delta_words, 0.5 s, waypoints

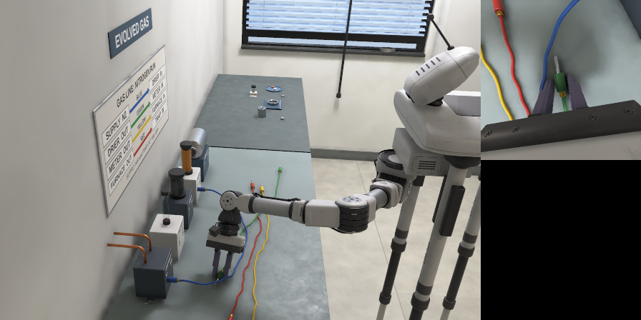R -39 947 1071, -15 86 -49, -96 0 30, 24. Base. Camera 1812, 1 46 89, 100 -2 0

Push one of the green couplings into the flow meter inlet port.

R up 1 away 1 cw 1 close 24 B500500500
